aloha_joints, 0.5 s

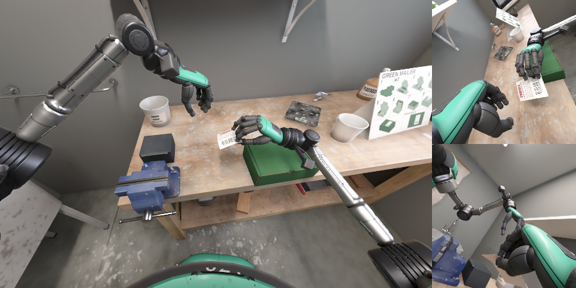R joints 23 31 -23 93 134 -66 -82, 440 -38 181, 0 90 -43, 4 43 90, 0, tips 15 34 125, 21 44 119, 5 44 116, -12 69 122, -28 71 109. L joints 70 43 -48 111 76 -82 5, 477 84 257, 4 1 -100, -62 79 -2, 26, tips 15 -26 124, 21 -67 125, 4 -67 125, -13 -68 121, -28 -70 109. Torso joints 324. Base. Head 4 43. Camera 105 5 501, 69 5 -72, 7 -100 0
[1.216, 0.756, -0.839, 1.931, 1.318, -1.425, 0.087, 0.27, 0.015, -0.026, 0.124, 0.021, -0.067, 0.125, 0.004, -0.067, 0.125, -0.013, -0.068, 0.121, -0.028, -0.070, 0.109, 0.407, 0.546, -0.399, 1.629, 2.344, -1.144, -1.425, 0.00, 0.015, 0.034, 0.125, 0.021, 0.044, 0.119, 0.005, 0.044, 0.116, -0.012, 0.069, 0.122, -0.028, 0.071, 0.109, 0.324, 0.000, 0.000, 0.000, 0.068, 0.755]

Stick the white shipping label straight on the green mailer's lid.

[1.247, 0.449, -0.991, 1.694, 1.216, -1.338, -0.026, 0.26, 0.015, -0.026, 0.125, 0.021, -0.066, 0.126, 0.004, -0.067, 0.125, -0.013, -0.068, 0.121, -0.028, -0.070, 0.109, 0.316, 0.635, -0.174, 1.454, 2.519, -1.448, -1.462, 0.00, 0.016, 0.045, 0.122, 0.020, 0.039, 0.116, 0.005, 0.042, 0.115, -0.012, 0.069, 0.122, -0.028, 0.071, 0.109, 0.323, 0.000, 0.000, 0.000, 0.068, 0.755]
